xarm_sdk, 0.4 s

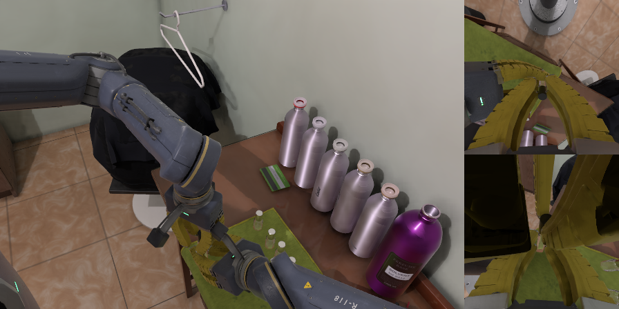R 392 4 48, 0 84 -55, 100 0 0, 13. L 376 0 105, 0 0 -100, -26 97 0, 13. Camera 127 -319 756, 52 48 -71, 69 -72 2
right.set_servo_cartesian([391.6, 4.0, 47.5, 180.0, -56.9, 90.1])
right.set_gripper_position(99)
left.set_servo_cartesian([376.4, -0.2, 104.9, -179.9, -0.1, -165.0])
left.set_gripper_position(100)

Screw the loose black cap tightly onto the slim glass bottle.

right.set_servo_cartesian([391.4, 4.1, 47.6, 179.8, -56.9, 90.3])
right.set_gripper_position(25)
left.set_servo_cartesian([377.7, 11.9, 102.8, -179.8, 0.1, -210.9])
left.set_gripper_position(0)
